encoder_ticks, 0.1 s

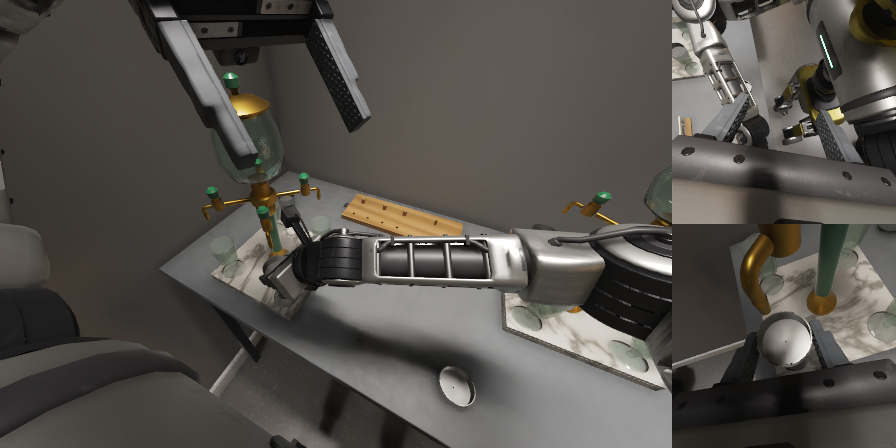R joints 81 -6 -104 96 48 -37 42, 314 258 131, 13 74 -67, 99 -17 0, 58. L joints 128 62 -87 117 158 -83 -47, 245 119 456, -29 -64 -71, -91 41 0, 80. Torso joints 481. Base. Head 25 43. Camera 115 35 509, 66 31 -68, 42 -91 0
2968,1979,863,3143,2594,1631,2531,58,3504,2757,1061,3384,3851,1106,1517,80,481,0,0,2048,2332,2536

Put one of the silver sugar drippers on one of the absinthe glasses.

2974,1977,861,3141,2609,1629,2526,80,3504,2757,1061,3383,3851,1106,1517,80,481,0,0,2048,2331,2536
